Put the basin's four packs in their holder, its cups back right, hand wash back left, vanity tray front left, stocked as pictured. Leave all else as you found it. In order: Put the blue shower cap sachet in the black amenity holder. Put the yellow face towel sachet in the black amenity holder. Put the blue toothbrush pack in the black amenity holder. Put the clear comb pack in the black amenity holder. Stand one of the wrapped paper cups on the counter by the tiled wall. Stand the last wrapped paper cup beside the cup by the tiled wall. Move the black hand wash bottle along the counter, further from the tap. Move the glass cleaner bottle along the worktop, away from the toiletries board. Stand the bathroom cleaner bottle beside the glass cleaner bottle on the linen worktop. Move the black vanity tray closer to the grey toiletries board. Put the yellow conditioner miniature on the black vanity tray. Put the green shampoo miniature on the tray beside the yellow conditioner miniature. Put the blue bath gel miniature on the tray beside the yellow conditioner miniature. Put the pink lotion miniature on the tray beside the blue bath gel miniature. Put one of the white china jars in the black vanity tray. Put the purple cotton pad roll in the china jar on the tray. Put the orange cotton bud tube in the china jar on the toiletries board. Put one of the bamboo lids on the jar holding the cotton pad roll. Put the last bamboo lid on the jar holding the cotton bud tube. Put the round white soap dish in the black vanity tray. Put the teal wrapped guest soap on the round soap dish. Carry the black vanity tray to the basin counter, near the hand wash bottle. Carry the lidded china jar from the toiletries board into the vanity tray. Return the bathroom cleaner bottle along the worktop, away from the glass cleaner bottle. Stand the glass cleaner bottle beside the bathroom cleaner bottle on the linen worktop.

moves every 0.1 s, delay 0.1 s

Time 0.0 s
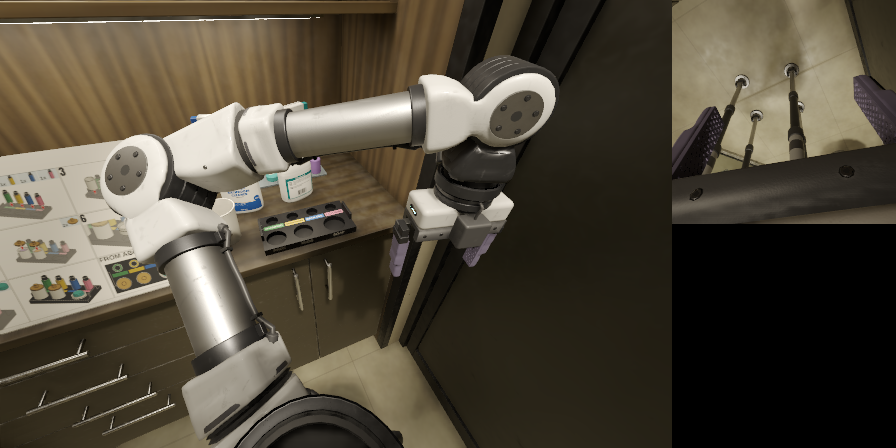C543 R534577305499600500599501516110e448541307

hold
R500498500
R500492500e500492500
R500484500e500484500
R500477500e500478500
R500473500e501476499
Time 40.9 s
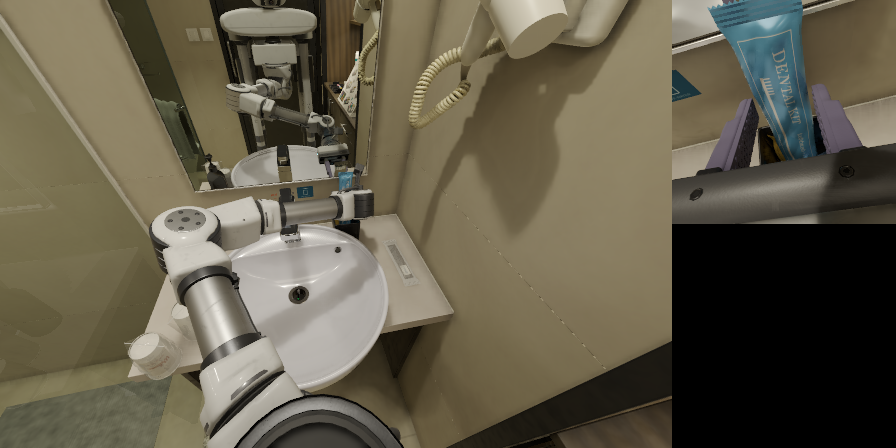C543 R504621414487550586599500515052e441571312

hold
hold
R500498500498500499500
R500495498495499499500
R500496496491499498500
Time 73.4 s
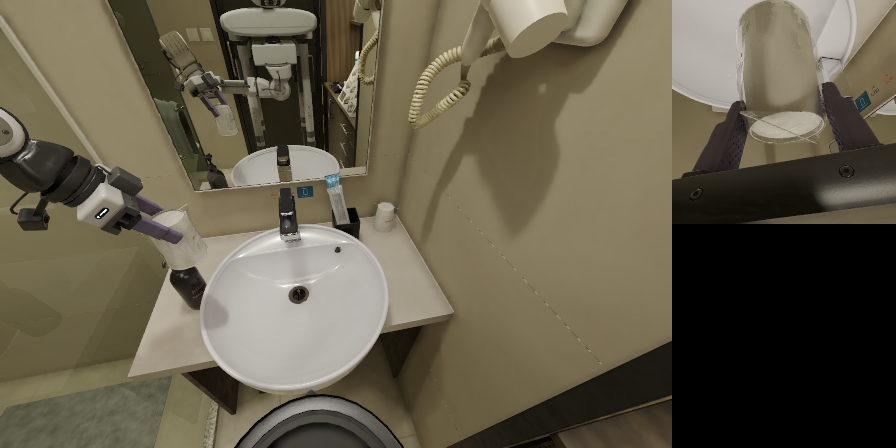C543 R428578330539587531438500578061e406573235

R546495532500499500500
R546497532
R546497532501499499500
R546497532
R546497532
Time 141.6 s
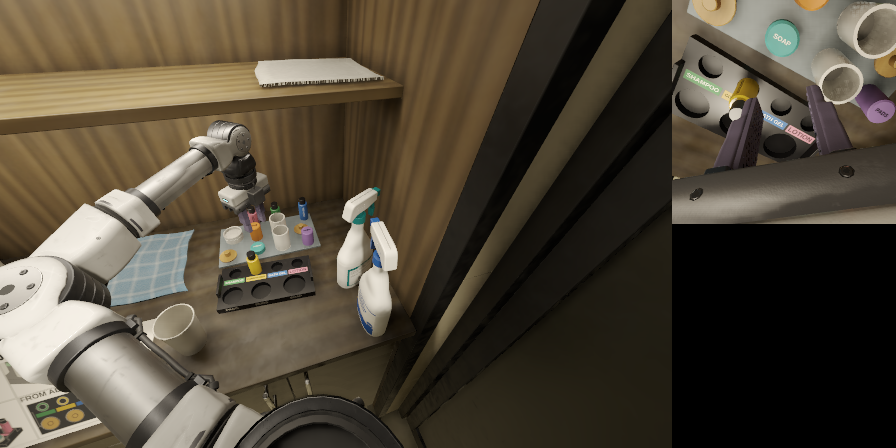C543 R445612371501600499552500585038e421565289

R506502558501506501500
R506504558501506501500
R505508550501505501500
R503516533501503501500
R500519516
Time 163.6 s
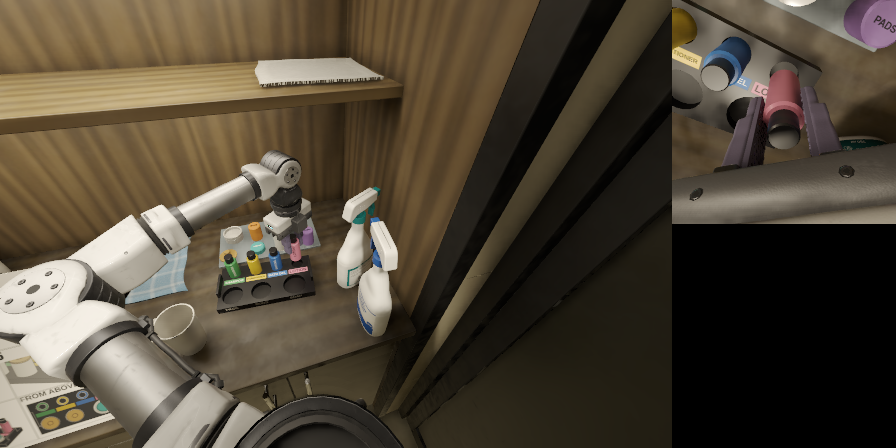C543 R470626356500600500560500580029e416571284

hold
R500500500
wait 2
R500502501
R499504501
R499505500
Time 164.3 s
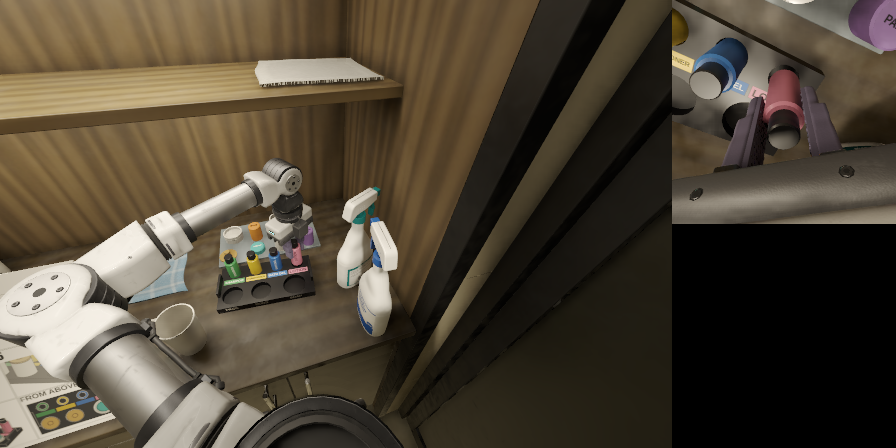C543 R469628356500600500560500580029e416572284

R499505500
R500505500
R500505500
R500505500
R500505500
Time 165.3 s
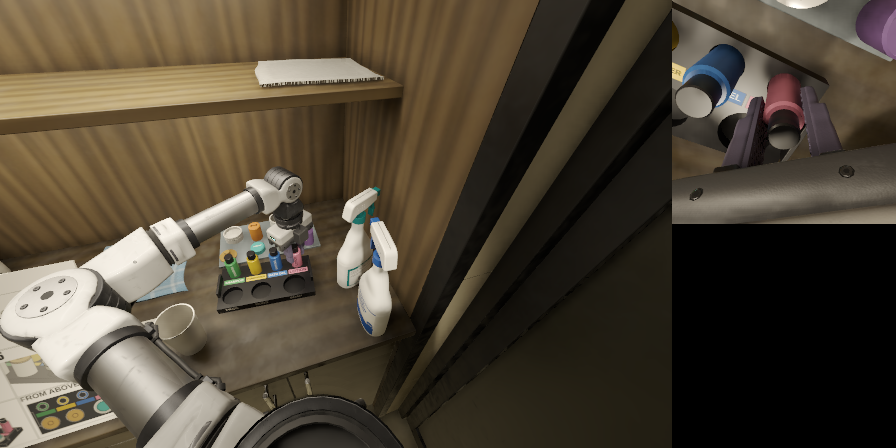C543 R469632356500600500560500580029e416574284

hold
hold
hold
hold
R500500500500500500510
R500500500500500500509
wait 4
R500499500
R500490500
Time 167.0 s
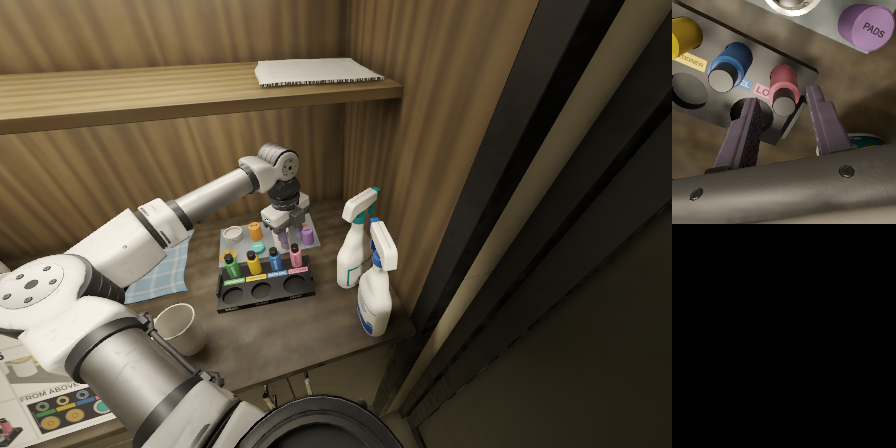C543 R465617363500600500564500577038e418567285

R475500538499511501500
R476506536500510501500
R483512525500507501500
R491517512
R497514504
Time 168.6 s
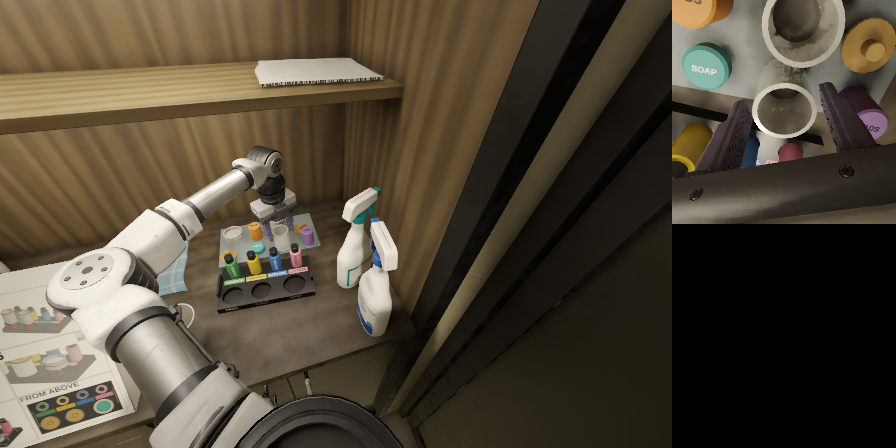C543 R456630375500600500573500568058e421574292

hold
R500500500500500500485
hold
hold
hold
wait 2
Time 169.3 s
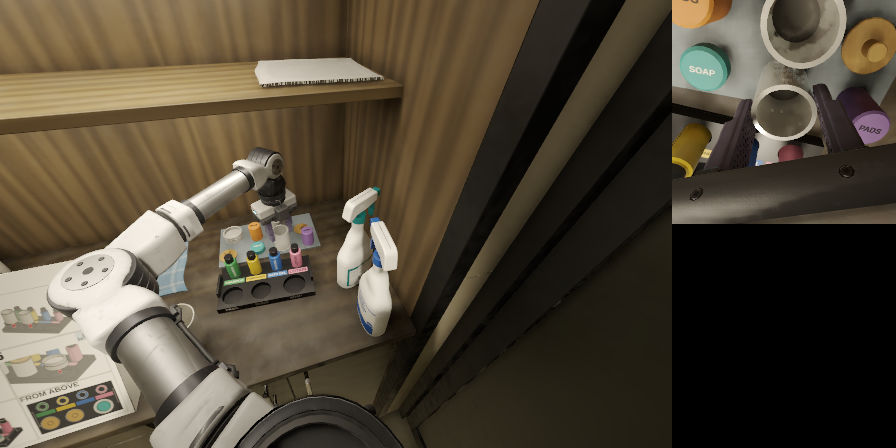C543 R456630375500600500573500568048e421574292

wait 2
R497486500
R493471499
R487458495
R482454490
R480460476
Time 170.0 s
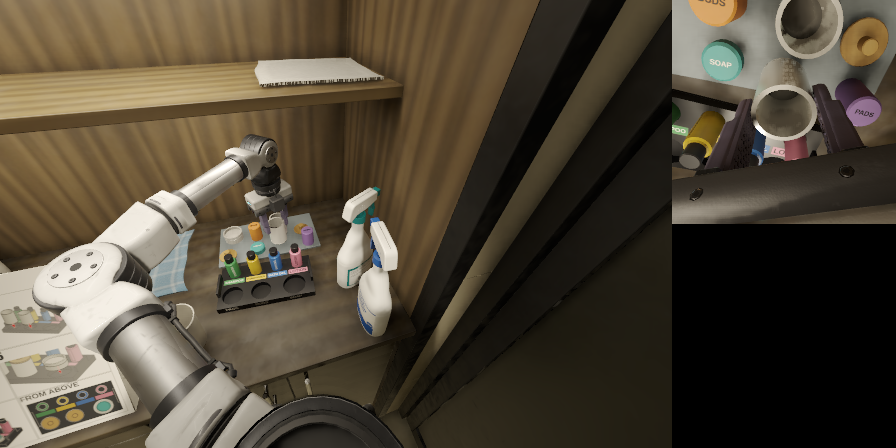C543 R451615373500600500573499568048e420567289

R480472461
R482486451
R485494446
R487500445499500500500
R487503445
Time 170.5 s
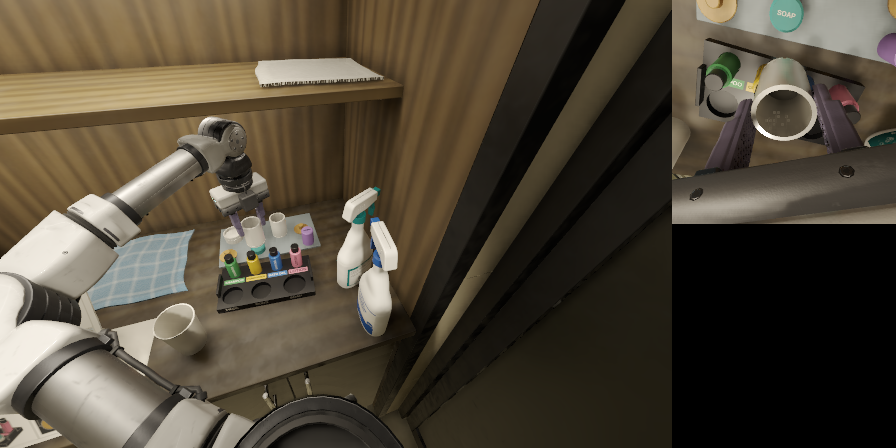C543 R443607352500600501573499568048e411563266

R485507446
R484513449e490514448
R483527465e493522462
R483539484
R487538500
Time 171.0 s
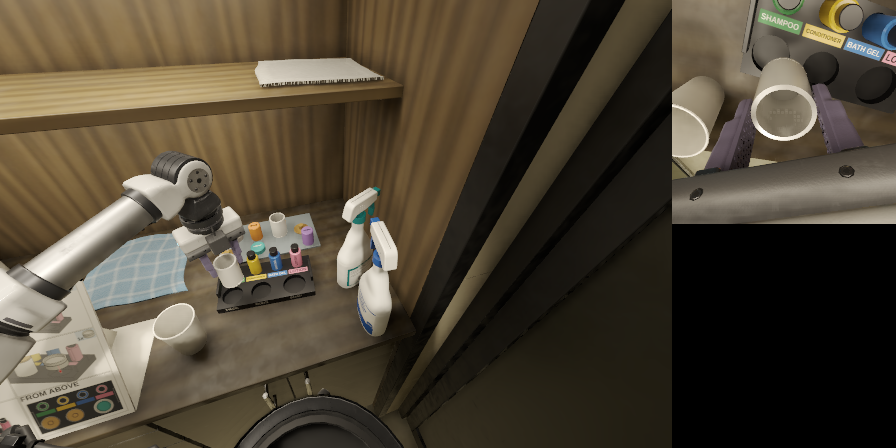C543 R434618328500600500573500568048e406572244

R492529507
R497515506
R499505502
hold
hold
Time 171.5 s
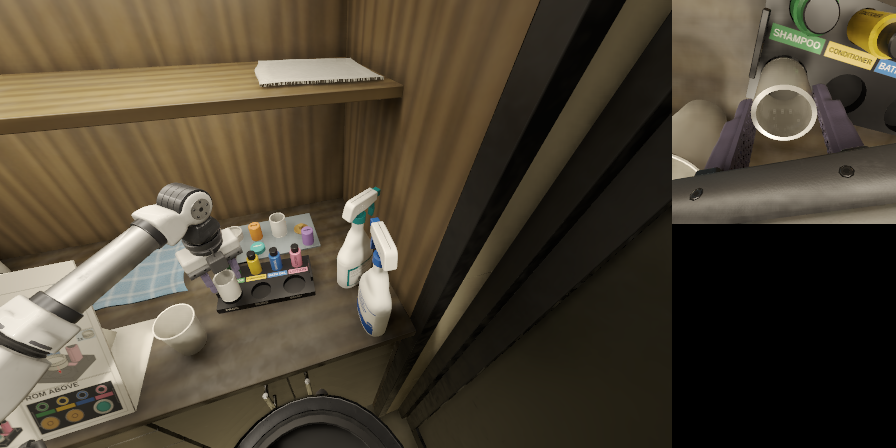C543 R432626330500600500573500568048e406576244

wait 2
R500502500
R501504499
R501505499
R500505500
R500505500
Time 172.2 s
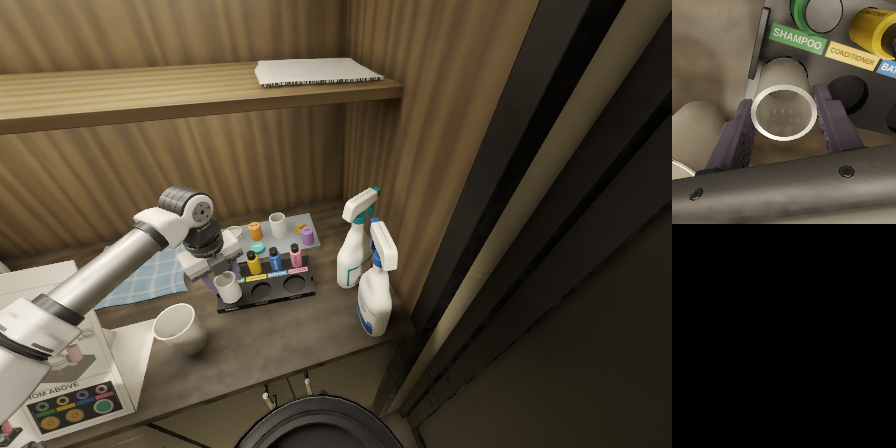C543 R432627330500600500573500568048e406577244

R500505500
R500505500
R500505500
R501505500
R500504500
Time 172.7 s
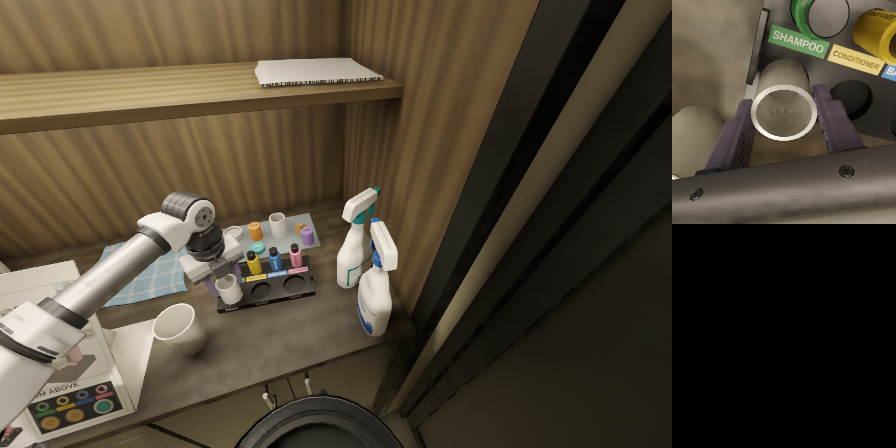C543 R433631330500600500573500568048e406578244

R500503500
hold
hold
R500501500500500500510
R500501500500500500507
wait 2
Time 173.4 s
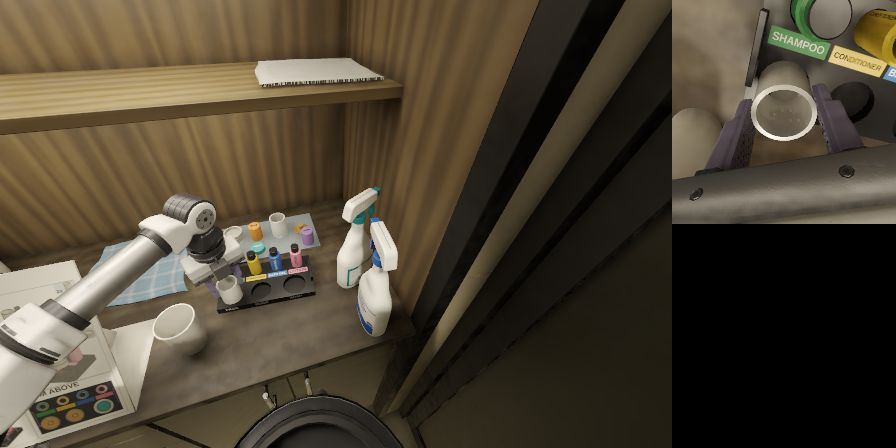C543 R432631330500600500573500568057e405578244

R500492500
R500480500
R506471506
R516469517
R526476529
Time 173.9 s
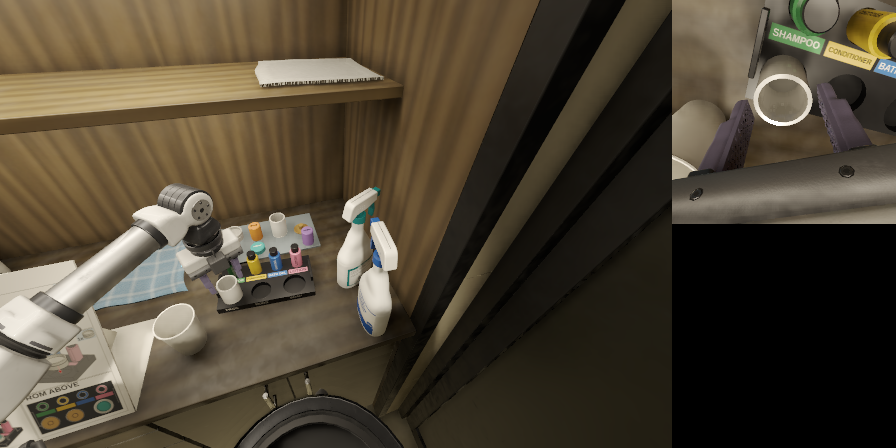C543 R434622332500600500573500568055e406573249

R532489537
R535498541500500500493
R536500541
R536500541
R536500541
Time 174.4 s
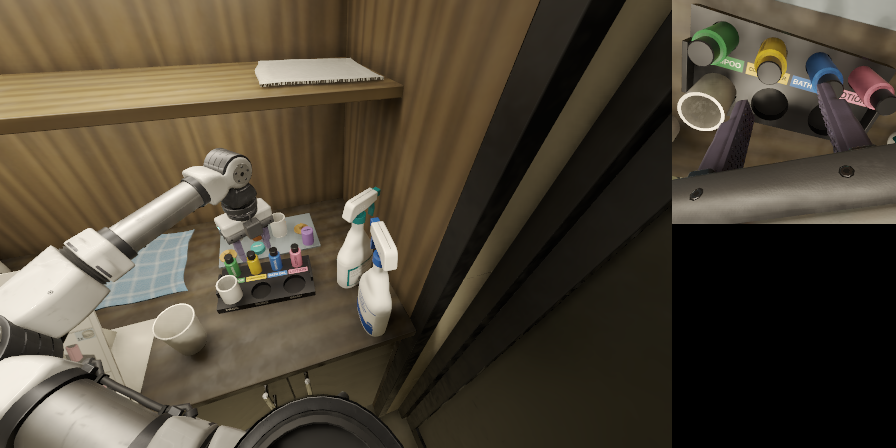C543 R453618354500600500573500568048e412569274

R536500541
R537500541
R536503540
R534508538
R526515530
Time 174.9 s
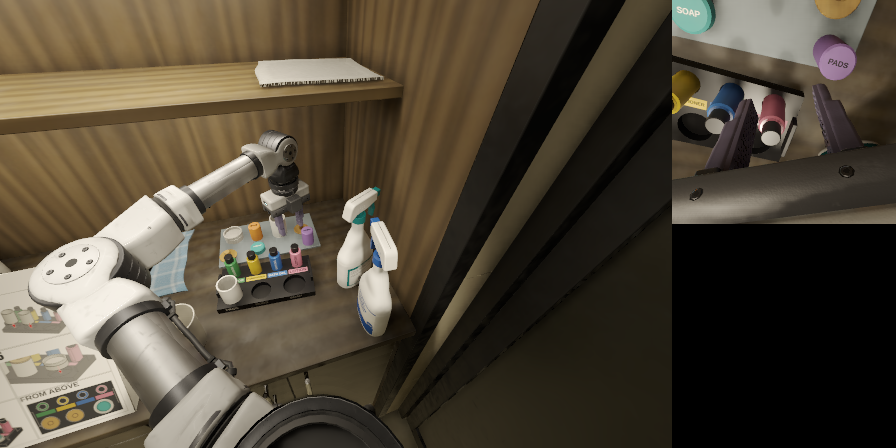C543 R471619375500600499573501568048e426569298

R514521517
R504519506
hold
R500502500
hold
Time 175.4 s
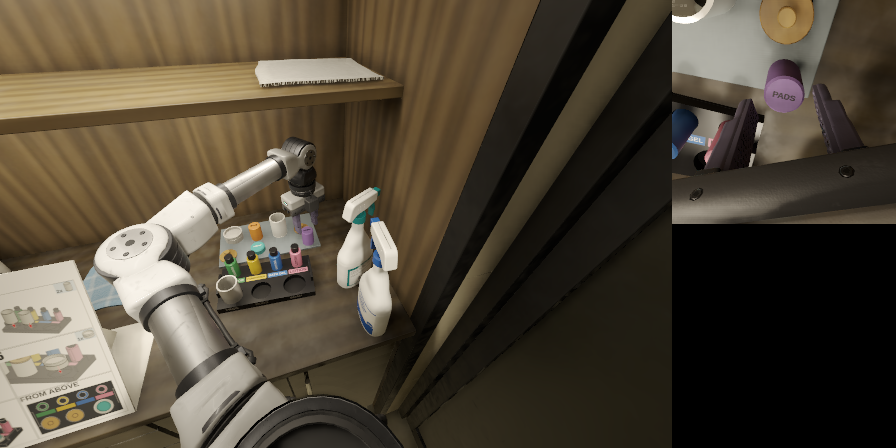C543 R475626379500600500573500568048e429572302

hold
R500508500
R500515501500500500485
R500513500
R500505500
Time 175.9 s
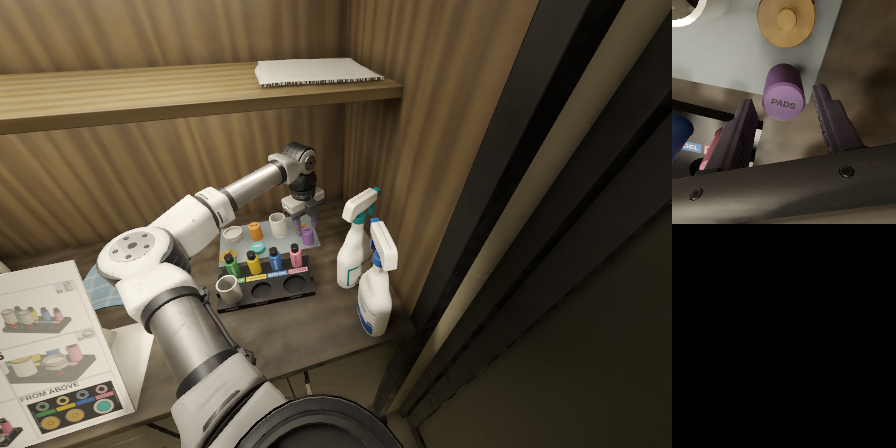C543 R475631379500600500573500568045e429574302

hold
hold
hold
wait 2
R495491497
R488481492
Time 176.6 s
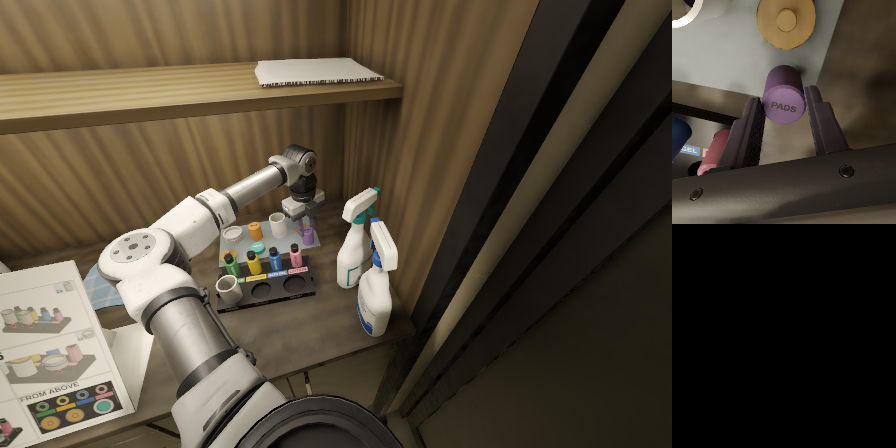C543 R474629379500600500573500568035e429573302

R477475484
R468474478
R463474475
R462474474
R462475473
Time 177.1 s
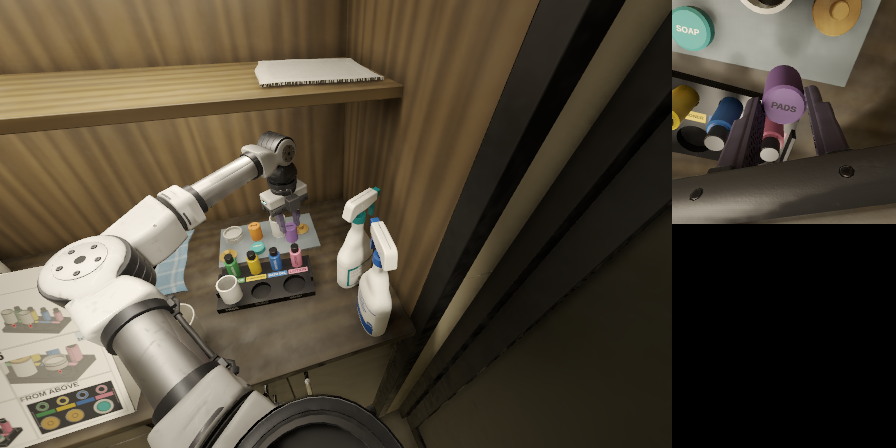C543 R461617369500600500573500568035e419567288

R463476472
R464481469e484496465
R466486465
R469494460
R473501457
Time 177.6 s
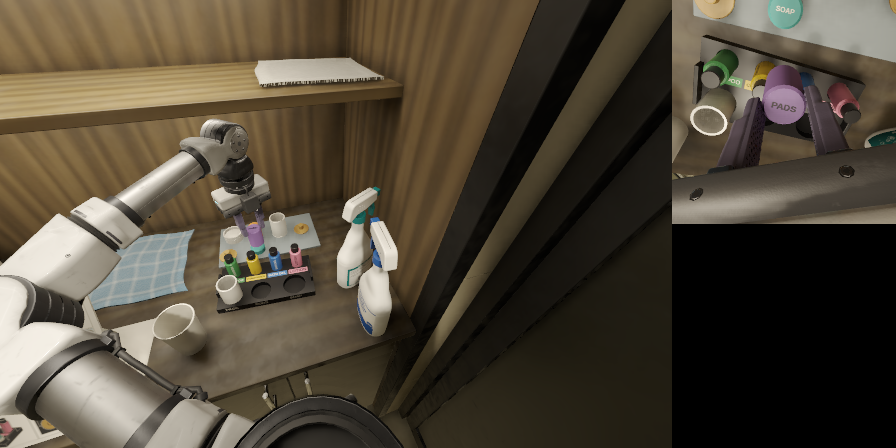C543 R441607350500600501573500568035e411565267

R477508455
R481512457
R488512465
R494510476
R498507488
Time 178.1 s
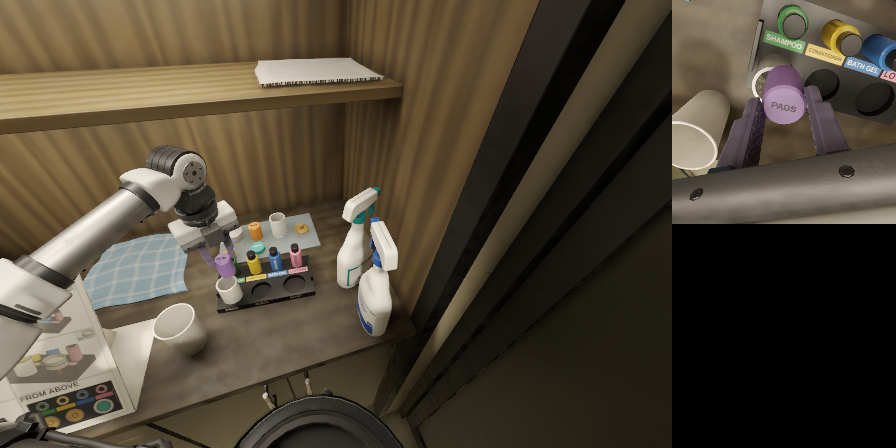C543 R433612331500600501573500568035e406569246

R500503496
hold
hold
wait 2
R499502500
R499504500
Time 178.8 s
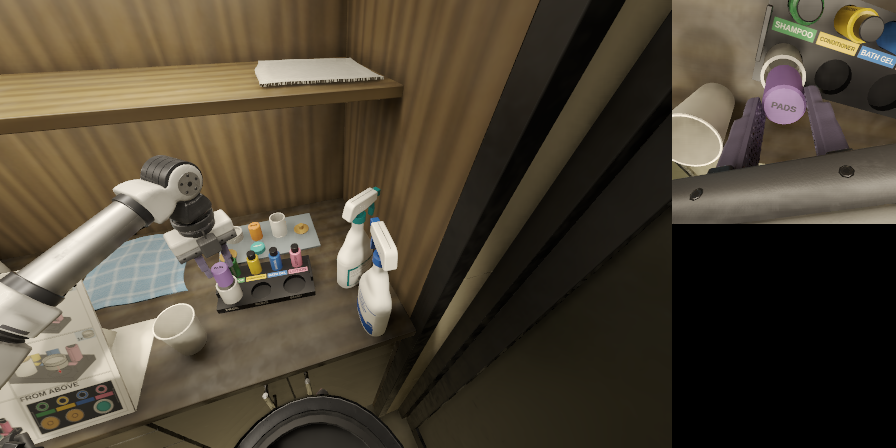C543 R432613330500600500573500568035e406569245

R500505500
R500505500
R500506500
R500506500
R500506500
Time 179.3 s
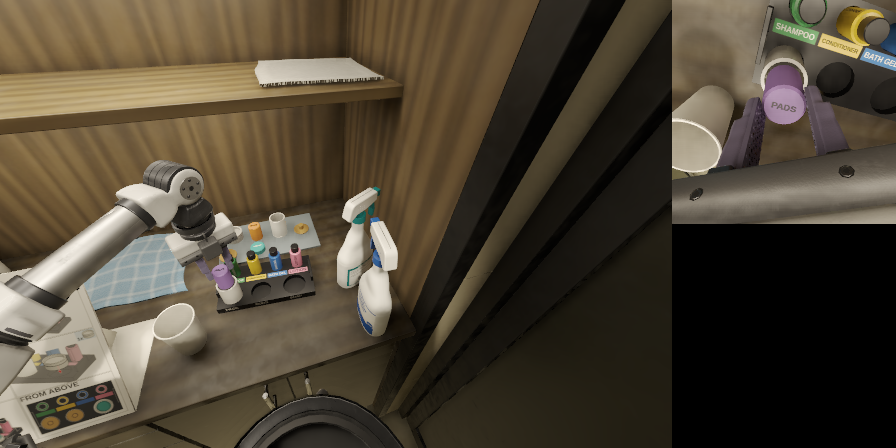C543 R432616330500600500573500568035e406571245

R500505500
R500505500
R500505500
R500506500
R500506500
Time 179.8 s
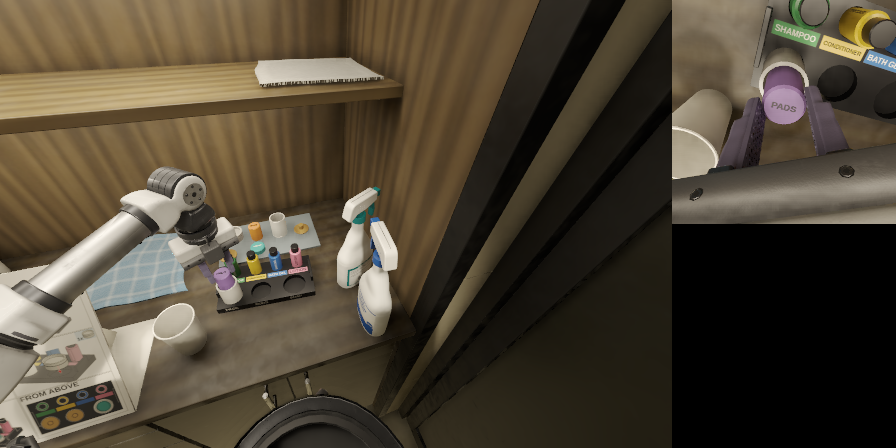C543 R432618330500600500573500568035e406572245

R500506500
R500505500
R500505500
R500505500
R500506500
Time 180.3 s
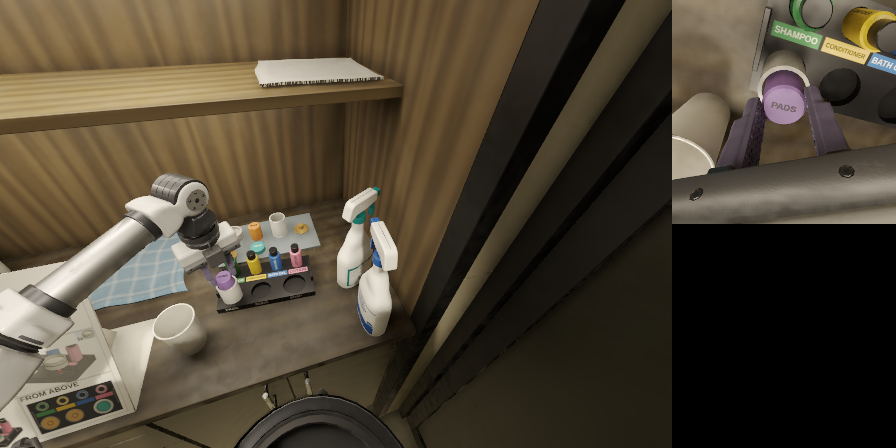C543 R432622330500600500573500568035e406574245

R500506500
R500505500
R500505500
R500506500
R500505500
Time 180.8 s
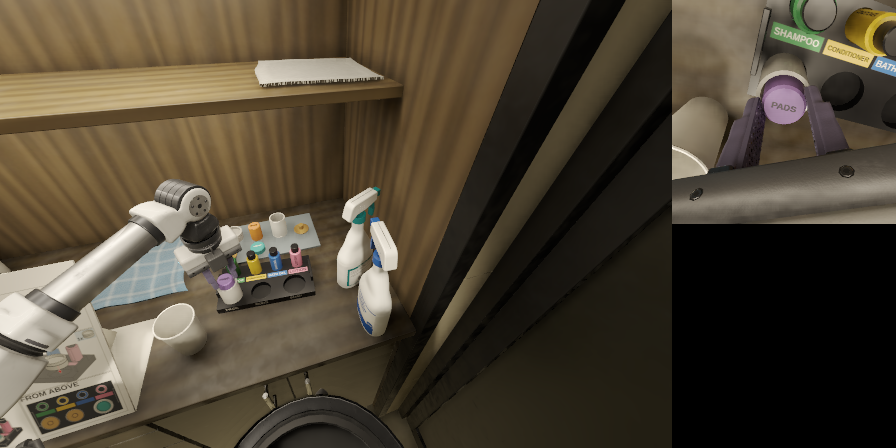C543 R432625330500600500573500568035e406575244

R500503500
hold
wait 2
R500500500500500500507
hold
hold
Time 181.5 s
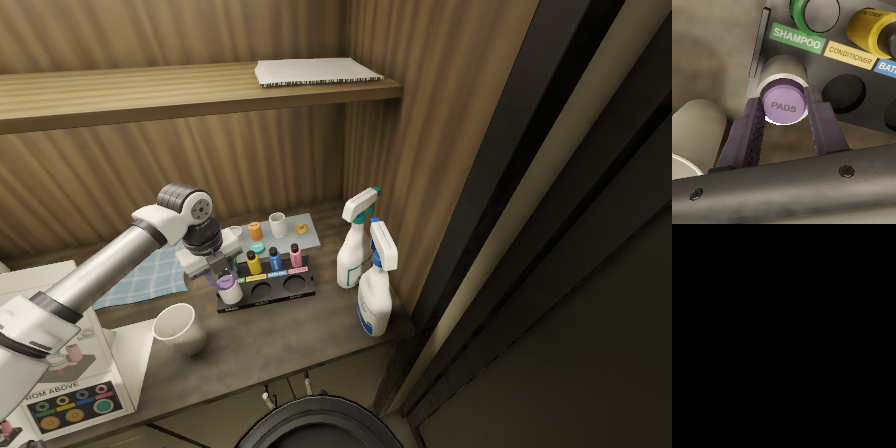C543 R432625330500600500573500568035e406576244

hold
hold
hold
R500495506
R500487515
R501483529500499500500
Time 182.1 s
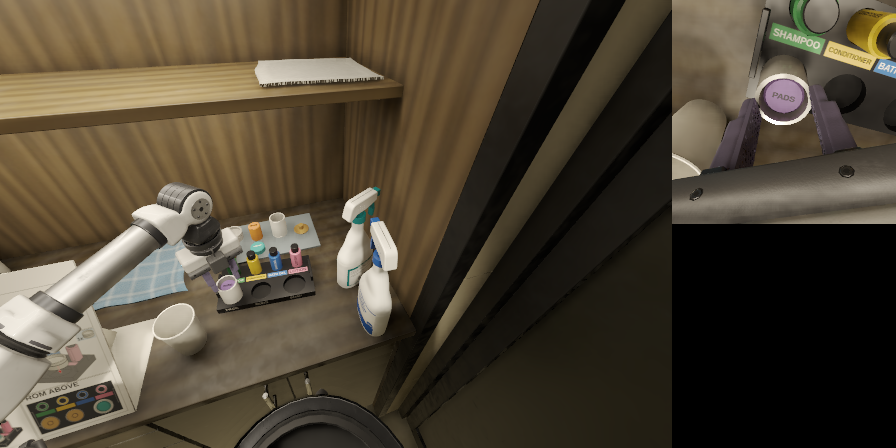C543 R432624332500600500573500568042e406574247

R502485543500497500500
R502490552500495500500
R502495555500493500500
R503499555500493501506
R502500556501493501500
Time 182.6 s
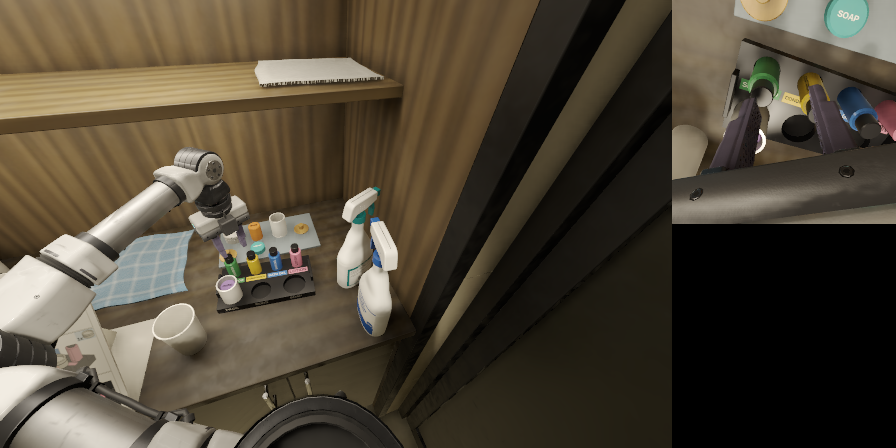C543 R433618355500600499567500574042e411570272

R502504555501494500500
R502511553501494500500
R502517545
R501518532500498501500
R500514518
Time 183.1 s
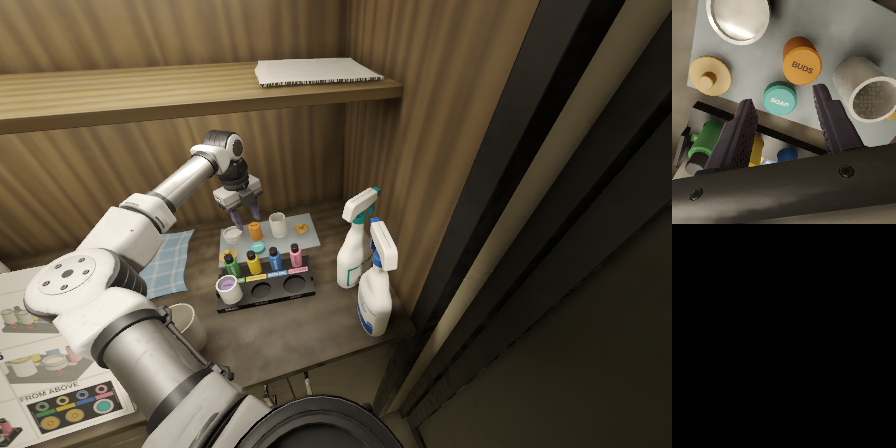C543 R434623381500600499560500580048e423572294

R499508507
hold
hold
hold
R500505500
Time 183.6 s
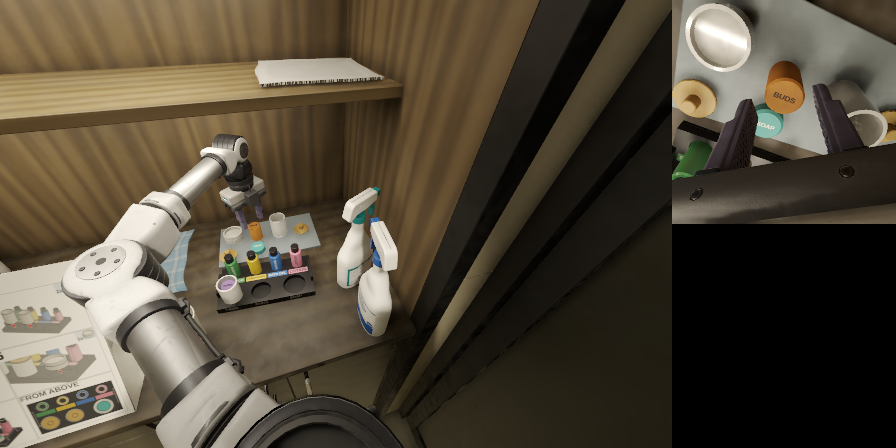C543 R434626384500600499560501580048e424573296

R500510499
R500512499
R500510499
R500506500
hold
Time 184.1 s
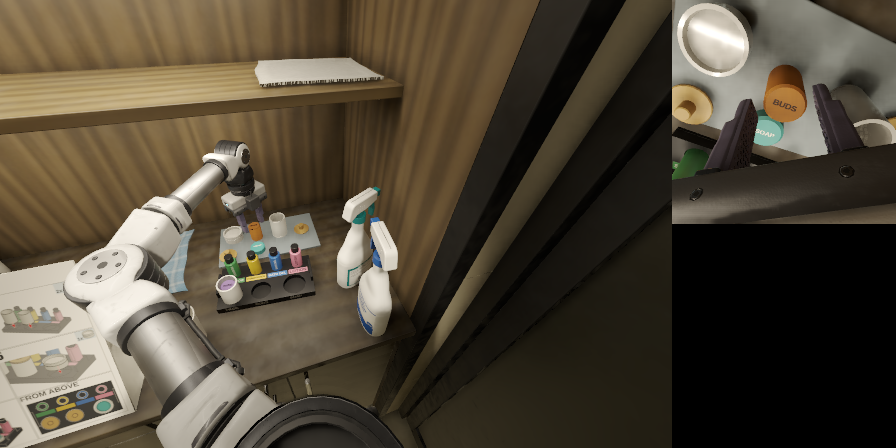C543 R434630384500600499560501580048e423576295

hold
R501500500501500500484
hold
R500500500500500500500
hold
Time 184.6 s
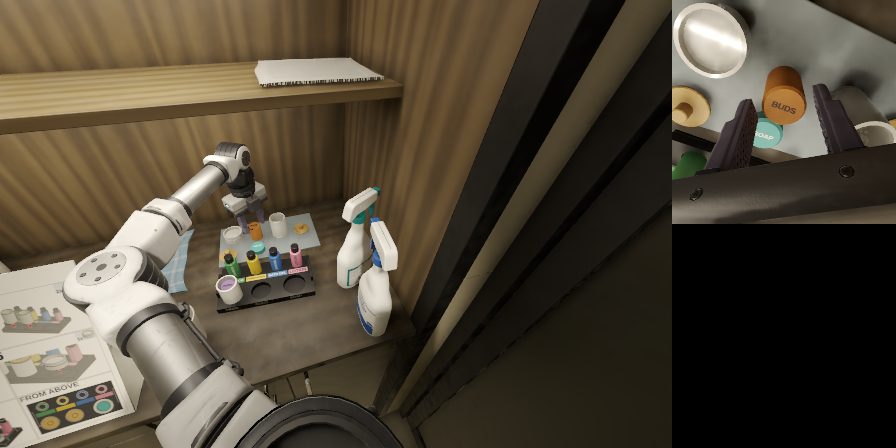C543 R434630384500600500560500580037e423576295

hold
hold
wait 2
R500486499
R500471500
R502455501
